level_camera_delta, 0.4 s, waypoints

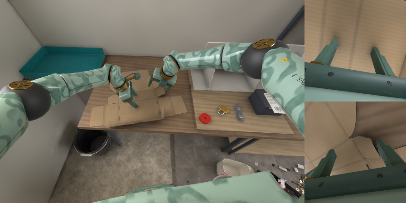R 31 538 483, -28 94 20, 94 31 -17, 87. L -93 567 417, 36 93 5, 13 0 -99, 70. Base. Head -9 54. Camera 584, 0 81 58, 100 0 0

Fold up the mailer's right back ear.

R469480492501500507487 L501510498500501500501 B500500501
